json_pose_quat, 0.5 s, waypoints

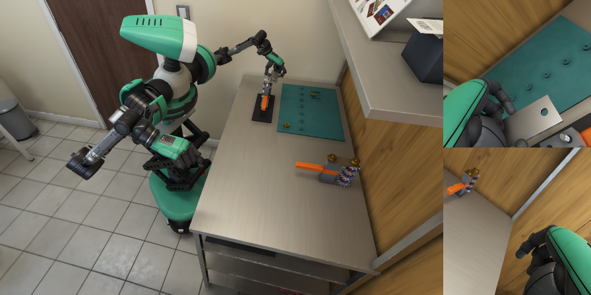R 413 -366 256, 30 8 -95, 92 25 31, 39, tips 15 10 125, 16 84 126, 7 44 74, -10 40 66, -21 39 59. L 416 427 181, 1 -1 -100, -96 -28 -1, 22, tips 16 -21 107, 17 -71 108, 7 -45 62, -10 -43 56, -22 -41 51. Base. Camera 741 -727 815, -35 61 -71, 87 49 -1
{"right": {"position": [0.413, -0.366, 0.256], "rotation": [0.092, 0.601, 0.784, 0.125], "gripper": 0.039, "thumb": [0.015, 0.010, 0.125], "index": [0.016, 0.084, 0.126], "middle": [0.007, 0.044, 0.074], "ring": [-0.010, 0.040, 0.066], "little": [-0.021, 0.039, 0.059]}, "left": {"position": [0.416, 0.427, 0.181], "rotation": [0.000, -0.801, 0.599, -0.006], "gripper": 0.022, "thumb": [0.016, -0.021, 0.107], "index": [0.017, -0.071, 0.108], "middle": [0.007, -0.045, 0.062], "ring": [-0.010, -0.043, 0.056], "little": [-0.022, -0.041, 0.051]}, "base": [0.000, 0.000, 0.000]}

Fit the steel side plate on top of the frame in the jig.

{"right": {"gripper": 0.040}, "left": {"position": [0.408, 0.423, 0.180], "rotation": [-0.019, -0.795, 0.605, -0.024], "gripper": 0.007, "thumb": [0.017, -0.038, 0.100], "index": [0.020, -0.056, 0.101], "middle": [0.007, -0.044, 0.063], "ring": [-0.010, -0.042, 0.056]}}
